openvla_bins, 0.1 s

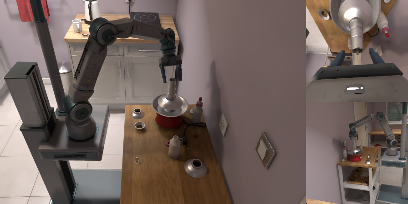R 102 -115 1238, 14 99 8, 95 -16 26, 76. Base. Camera 975, 4 -78 -63

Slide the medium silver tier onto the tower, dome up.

134 139 115 129 132 131 177 128 128 128
